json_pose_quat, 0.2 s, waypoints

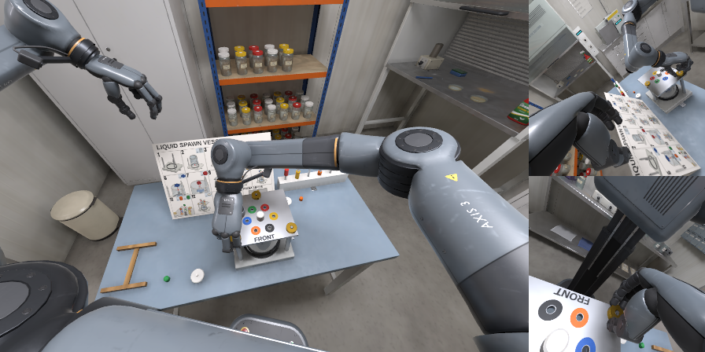R 319 123 196, -6 -1 -100, -100 -8 6, 19, tips 14 27 123, 25 61 124, 6 65 125, -14 43 56. L 523 421 412, 0 0 -100, -34 94 0, 40, tips 16 -18 123, 26 -75 125, 6 -75 125, -13 -40 67. Base. Head 10 48. Camera 128 14 671, 66 12 -74, 18 -98 0
{"right": {"position": [0.319, 0.123, 0.196], "rotation": [0.024, 0.733, -0.680, -0.020], "gripper": 0.019, "thumb": [0.014, 0.027, 0.123], "index": [0.025, 0.061, 0.124], "middle": [0.006, 0.065, 0.125], "ring": [-0.014, 0.043, 0.056]}, "left": {"position": [0.523, 0.421, 0.412], "rotation": [0.001, 0.173, -0.985, 0.001], "gripper": 0.040, "thumb": [0.016, -0.018, 0.123], "index": [0.026, -0.075, 0.125], "middle": [0.006, -0.075, 0.125], "ring": [-0.013, -0.040, 0.067]}, "base": [0.000, 0.000, 0.000], "head": [0.179, 0.839]}

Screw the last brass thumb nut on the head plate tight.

{"right": {"position": [0.319, 0.125, 0.197], "rotation": [0.021, 0.700, -0.714, -0.024], "gripper": 0.005, "thumb": [0.023, 0.062, 0.108], "index": [0.024, 0.044, 0.117], "middle": [0.006, 0.045, 0.116], "ring": [-0.013, 0.042, 0.056]}, "left": {"position": [0.523, 0.421, 0.411], "rotation": [0.001, 0.169, -0.986, 0.001], "thumb": [0.017, -0.018, 0.123]}, "head": [0.170, 0.840]}
